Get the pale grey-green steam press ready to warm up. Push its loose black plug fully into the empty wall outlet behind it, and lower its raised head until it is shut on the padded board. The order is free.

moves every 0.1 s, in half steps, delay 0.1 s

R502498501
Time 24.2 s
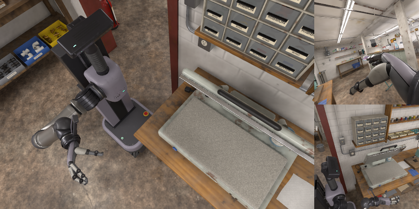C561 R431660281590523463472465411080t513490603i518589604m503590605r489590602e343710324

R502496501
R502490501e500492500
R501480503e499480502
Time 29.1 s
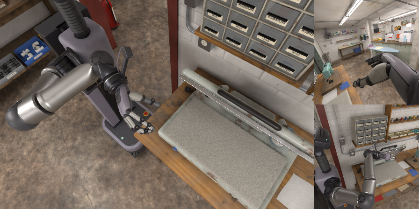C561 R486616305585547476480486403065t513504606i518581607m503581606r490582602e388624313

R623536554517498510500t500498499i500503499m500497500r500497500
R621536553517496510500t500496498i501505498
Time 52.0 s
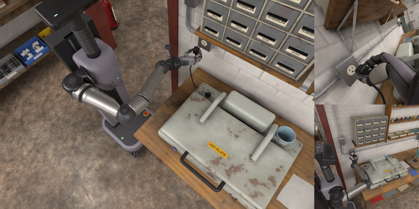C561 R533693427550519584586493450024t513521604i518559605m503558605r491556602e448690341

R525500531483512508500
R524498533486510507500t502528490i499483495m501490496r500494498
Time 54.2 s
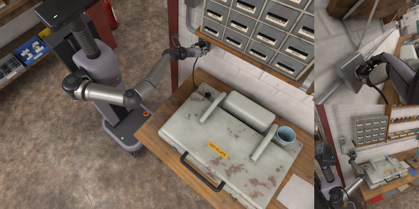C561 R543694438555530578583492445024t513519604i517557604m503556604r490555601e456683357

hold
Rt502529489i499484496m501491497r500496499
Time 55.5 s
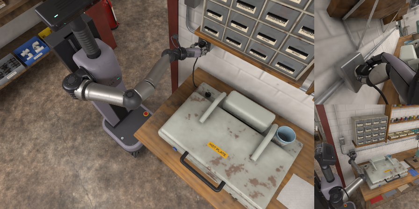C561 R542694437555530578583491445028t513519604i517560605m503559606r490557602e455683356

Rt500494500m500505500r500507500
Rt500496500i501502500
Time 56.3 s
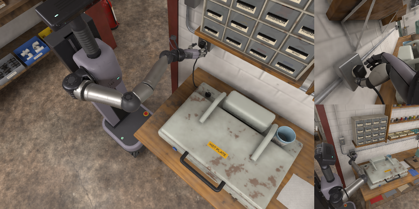C561 R539693434555530578583491445044t513510604i518568605m503568605r489568602e453682351

R444486444t500497500i500503500m500503500r500503500
R456488456
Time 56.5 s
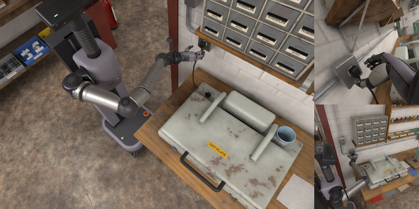C561 R534691429555530578583491445048t513509604i518570605m503570605r489570602e450682344

R471492471
hold
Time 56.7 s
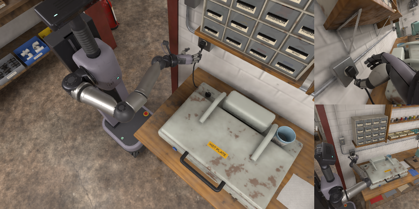C561 R529690424555530578583491445051t513507604i518571605m503571605r489572602e447682339

hold
hold
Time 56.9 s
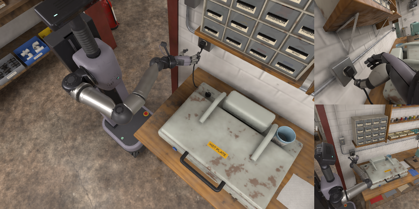C561 R528690423555530578583491445052t513507604i518571605m503572605r489572602e446681337

hold
hold
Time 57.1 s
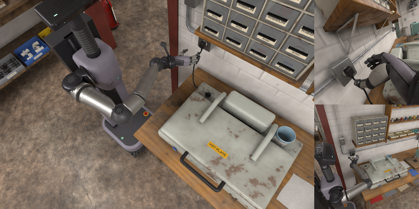C561 R528690422555530578583491445052t513507604i518571605m503572605r489572602e446681337

hold
hold
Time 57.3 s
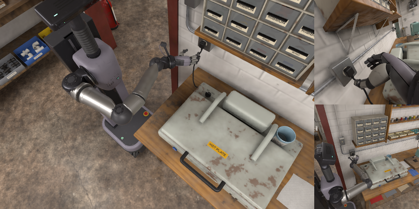C561 R528690422555530578583491445052t513507604i518571605m503572605r489572602e446681337

hold
hold
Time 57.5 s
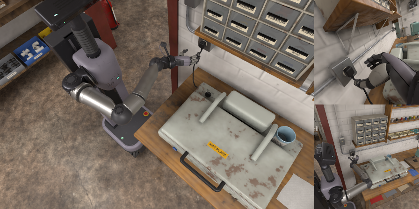C561 R528690422555530578583491445052t513507604i518571605m503572605r489572602e446681337

hold
hold
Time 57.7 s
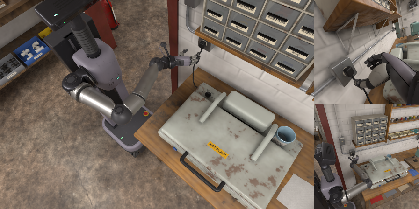C561 R528690422555530578583491445052t513507604i518571605m503572605r489572602e446681337

done
